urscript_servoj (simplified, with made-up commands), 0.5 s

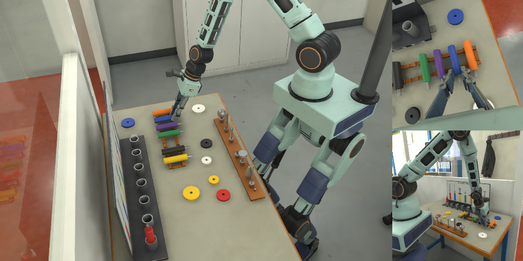R joints 76 43 25 123 27 -4 -66, 372 -360 35, 39 -15 -91, -36 -93 0, 20. Torso joints 336. Base. Camera 891 630 946, -39 -63 -67, -83 56 -4
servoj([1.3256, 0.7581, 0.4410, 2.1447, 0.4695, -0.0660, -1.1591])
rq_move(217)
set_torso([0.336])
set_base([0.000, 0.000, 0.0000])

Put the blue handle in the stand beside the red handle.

servoj([1.1005, 0.6196, 0.2717, 2.1243, 0.5867, 0.1273, -1.0115])
rq_move(255)
